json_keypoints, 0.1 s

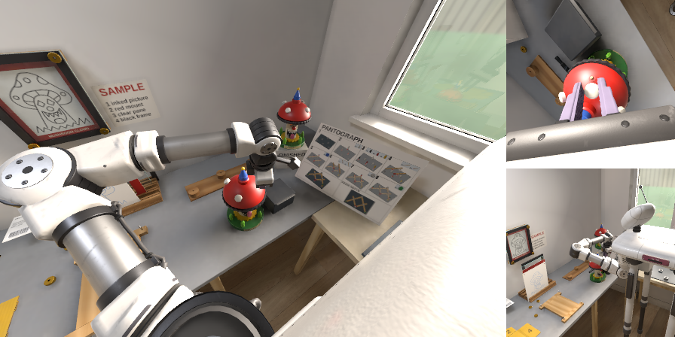R 555 -269 1002, 23 -17 -96, -85 43 -29, 23. Base. Head -31 43. Camera 241 -43 1416, 63 -38 -68, -52 -85 0
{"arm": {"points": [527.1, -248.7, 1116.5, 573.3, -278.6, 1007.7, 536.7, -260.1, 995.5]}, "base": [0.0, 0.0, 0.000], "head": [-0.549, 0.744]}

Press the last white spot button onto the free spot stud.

{"arm": {"points": [525.0, -261.2, 1102.1, 561.4, -286.1, 990.0, 544.3, -277.5, 984.3]}, "base": [-0.2, 0.2, 0.001], "head": [-0.547, 0.744]}
